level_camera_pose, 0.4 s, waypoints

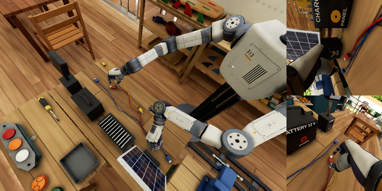R -131 719 476, -16 96 -21, -89 -5 46, 18, tips 15 23 124, 15 70 125, 6 44 74, -10 40 66, -21 39 59. L 147 732 92, 44 69 -57, 79 0 61, 18, tips 15 -24 125, 15 -70 125, 6 -43 75, -10 -40 66, -22 -39 60. Base. Camera 791, 8 87 48, 100 -9 0
R467680369484596479411495546018t500500500i500500500m500500500r500500500l500500500 L537683273544569443579500561018t500500500i500500500m500500500r500500500l500500500 B500500500

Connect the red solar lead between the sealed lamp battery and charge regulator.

R468681368463590477438494578018t500499500 Li500500501
